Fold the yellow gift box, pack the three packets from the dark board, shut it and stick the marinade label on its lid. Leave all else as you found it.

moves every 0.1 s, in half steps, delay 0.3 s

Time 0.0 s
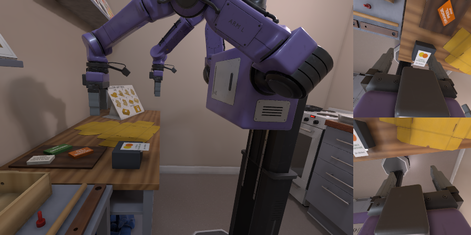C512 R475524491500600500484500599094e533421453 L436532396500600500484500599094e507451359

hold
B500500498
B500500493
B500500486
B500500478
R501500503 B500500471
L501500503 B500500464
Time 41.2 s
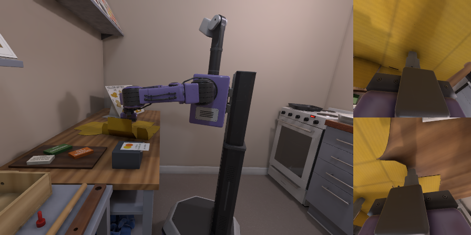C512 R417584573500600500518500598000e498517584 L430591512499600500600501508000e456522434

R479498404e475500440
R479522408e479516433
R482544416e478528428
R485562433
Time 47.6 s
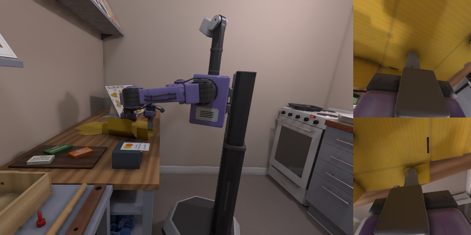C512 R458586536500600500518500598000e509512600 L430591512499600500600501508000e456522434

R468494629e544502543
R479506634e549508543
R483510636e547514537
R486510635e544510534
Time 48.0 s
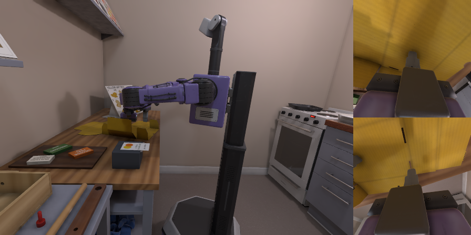C512 R449580555500600500518500598000e514511605 L430591512499600500600501508000e456522434

R486516633e538512527
R491536624e530516521
R494556608e526528515
R497562573
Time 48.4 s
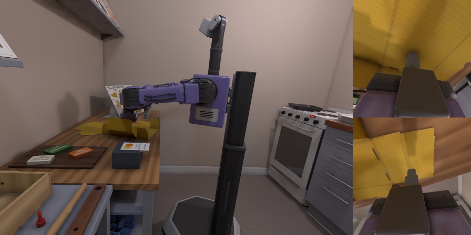C512 R447581578500600499518501598000e522513612 L430591512499600500600501508000e456522434

R497552539
R498534514
hold
hold
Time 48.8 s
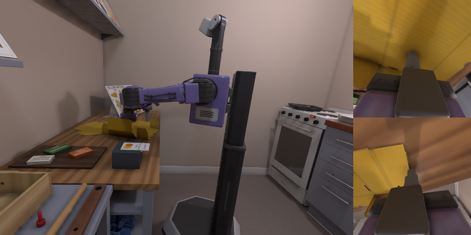C512 R446590593500600499518501598000e525517613 L430591512499600500600501508000e456522434

hold
R494504493
R493504486
R493504481
R492502485
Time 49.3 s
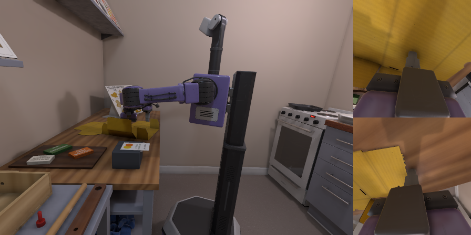C512 R447591593500600500518500598000e525517613 L430591512499600500600501508000e456522434

R493488486
R492472483
R491456476
R489452471
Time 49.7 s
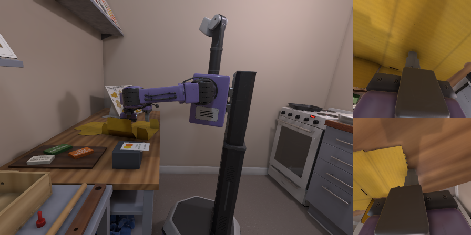C512 R446591592500600501518499598000e524517613 L430591512499600500600501508000e456522434

R490454464 L501526498
R489466466e493488497
R495500496e505508503 Le502514501
R501538527
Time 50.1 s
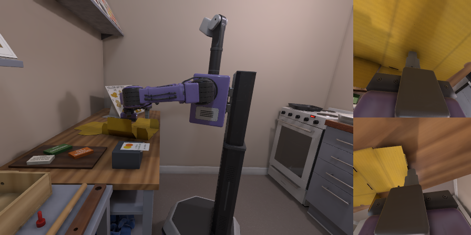C512 R446583590500600502518498598000e524513613 L430591512499600500600501508000e456522434

R502564534
R499566522
R496546503 L501526498
R495520491 L501526498
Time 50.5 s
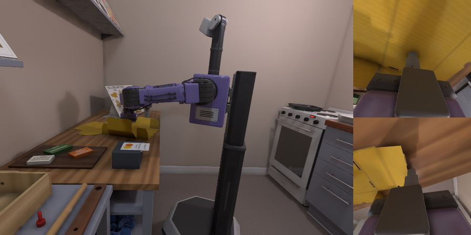C512 R446585591500600500518500598000e525515613 L430591512499600500600501508000e456522434

R494486484
R493462477
R490446464491500500500e504484502
R488440450483500503500e499486502
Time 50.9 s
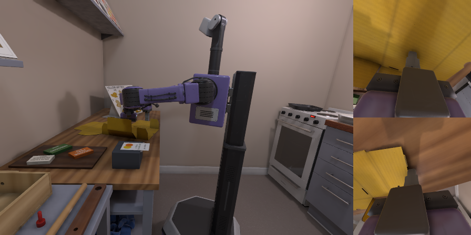C512 R446590592500600500518500598000e524516613 L430591512499600500600501508000e456522434

R486446431473500505500e501492503
R482458416469500505500e499498497
R480476407467500504500e494508495
R481496414471500504500
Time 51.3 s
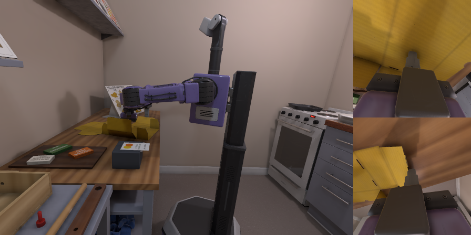C512 R445579586498600494518506598000e525513613 L430591512499600500600501508000e456523434

R487528448
R494560484
R498578508496500500500
R499578515
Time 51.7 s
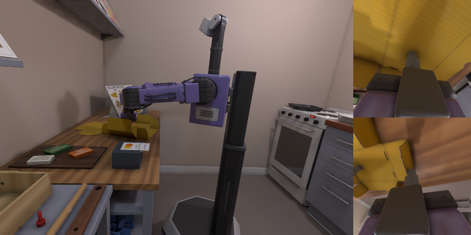C512 R443577572495597478517522596000e523514612 L430591512499600500600501508000e456522434

R499558511
R497536505e501522498
R496512498e496508498
R495494491e500504500
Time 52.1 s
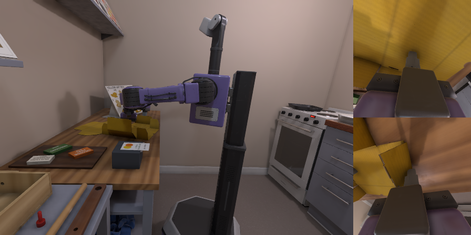C512 R443588573495597476517524595000e523519612 L430591512499600500600501508000e456522434

R493476486e498492499
R492458479
R492448470
R490444460
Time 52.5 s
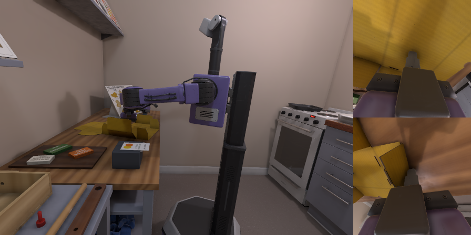C512 R443588574495597477518524596000e523520612 L430591512499600500600501508000e456522434

R487446448
R485448438
R484460426
R481472418e464488474
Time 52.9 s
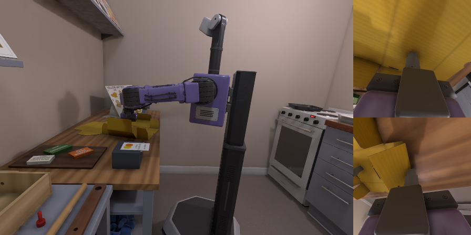C512 R442578568495597477518524595000e522515611 L430591512499600500600501508000e456522434

R481488414e460496468
R481502418e460502468
R485512442e473504472
R491516472
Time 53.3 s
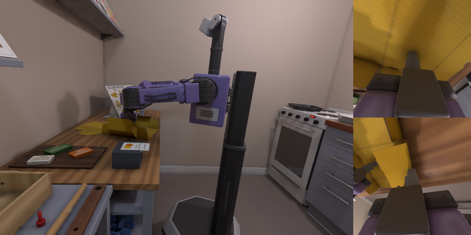C512 R440571556495597476517524595000e516512607 L430591512499600500600501508000e456523434

hold
hold
hold
R501476521511500496500
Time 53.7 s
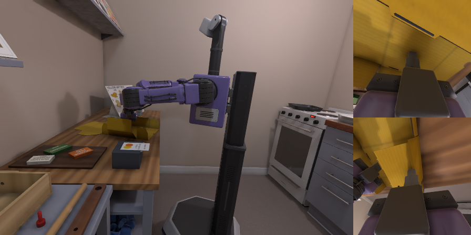C512 R438571548495597476517525595000e513512604 L430591512499600500600501508000e456522434

R510438536520500494500
R525406523527500495500e508434502
R542404500527500499500e511432501
R554434479529500509500e517446506
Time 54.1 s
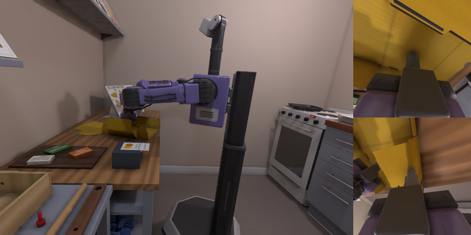C512 R439567550496598480518520596000e513508604 L430591512499600500600501508000e456522434

R557472473528500520500e525460514
R555506477528502529500e525476516
R551524482525502532500e525488518
R548532483524502533500e516496512
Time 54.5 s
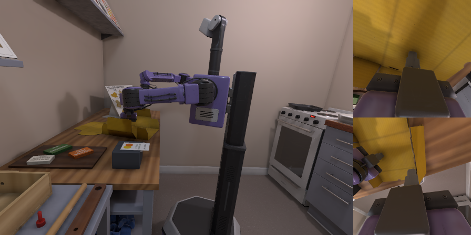C512 R448554548491600497517505598000e516499605 L430591512499600500600501508000e456522434

R545536484524500533500
R543536483524500533500
R543534483524502533500
R545534484524502533500
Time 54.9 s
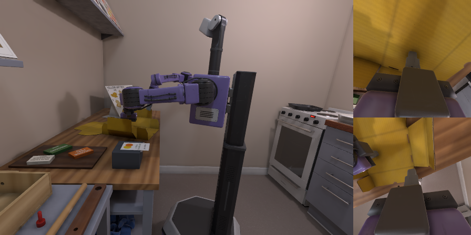C512 R457559545471595512519493598000e519497608 L430591512499600500600501508000e456522434

R543532485522502533500
R529522489516500523500e477494478
Re486500487
hold
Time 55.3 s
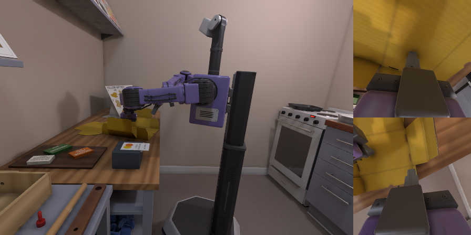C512 R466564542453584526522483596000e516495605 L430591512499600500600501508000e456522434

hold
hold
R496522505504494511540
R496540509509488524540
R496554509511484534540
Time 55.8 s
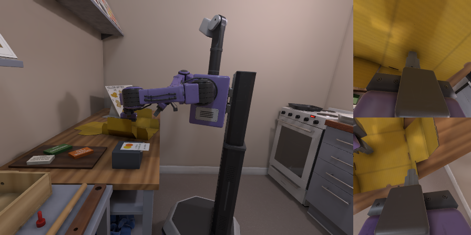C512 R468565541448581529523481595000e514495603 L430591512499600500600501508000e456522434

R496556509509484537513e490552502
R491558505508486539500e485564495
R489558504506488538500e483566490
R490542502504492529500e484548486
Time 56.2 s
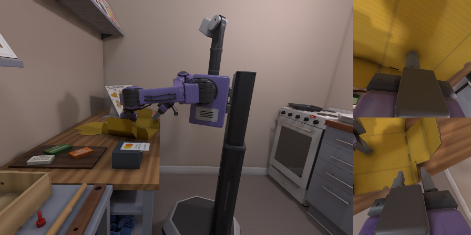C512 R467571543436571529520479596050e513501603 L430591512499600500600501508000e456522434

R493524501
hold
hold
hold
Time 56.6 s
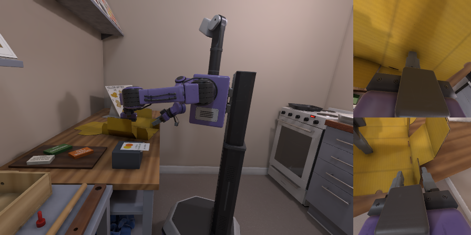C512 R466580543421555527518479596050e511509602 L430591512499600500600501508000e456522434

R496502503501500498460
R496502503501500498460
R496502500500500500460
R496502500500500500483
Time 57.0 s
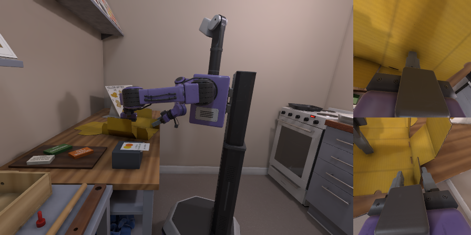C512 R466580543420555526518480596050e510509602 L430591512499600500600501508000e456522434

hold
hold
hold
hold
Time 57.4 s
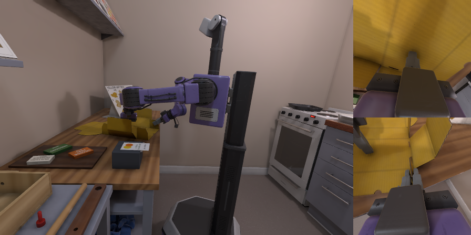C512 R466580543420554527518479596010e510509602 L430591512499600500600501508000e456522434

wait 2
R496502500499500497500
R490500502495500487500
R483496503494500471500
R475492506491500454500
R470492508490500442500
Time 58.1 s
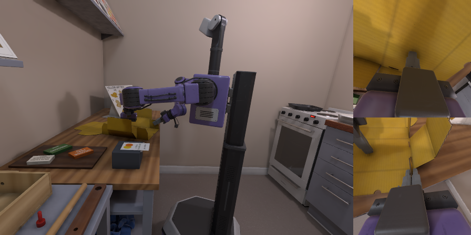C512 R466580543421555527517479596006e511508602 L430591512499600500600501508000e456522434

R463492509488502432500e521456512
R456494508486500427500e508472502
R452496508485500424500e489488486
R449502509484500426500e474498475
